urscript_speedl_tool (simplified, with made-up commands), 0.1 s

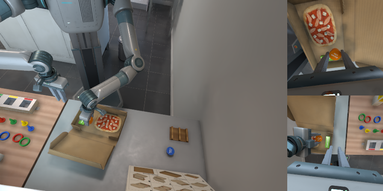R -351 705 456, 0 100 0, -97 0 24, 22. L -231 877 426, -16 99 5, -24 1 -97, 49. Base. Camera 1757, 10 80 59, 99 -12 0

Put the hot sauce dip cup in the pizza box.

right: speedl(in_tool([0.000, 0.000, 0.000, 0.00, 0.00, 0.00]), a=5)
right: rq_move(211)
left: speedl(in_tool([0.014, 0.001, 0.110, 0.00, 0.00, 0.00]), a=5)
left: rq_move(162)
set_base([0.000, 0.000, 0.00])
